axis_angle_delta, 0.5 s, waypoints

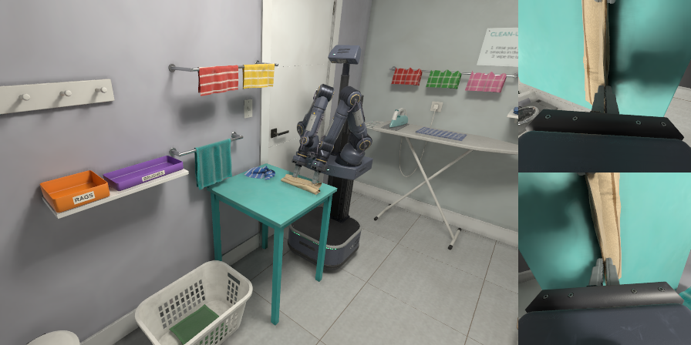R 387 -41 48, 42 -1 -91, 91 -2 42, 6. L 379 95 47, 43 0 -91, -90 3 -43, 2. Base. Camera 1764 925 796, -67 -62 -40, -68 73 1

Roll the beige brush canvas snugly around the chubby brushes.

right position: -0.6 0.0 -0.9; rotation: -0.02 -1.00 -0.04 6.9; gripper: 0.5
left position: -0.6 -0.3 -1.4; rotation: -0.11 -0.99 0.00 6.8; gripper: 0.3
base: 0.0 0.0 0.0
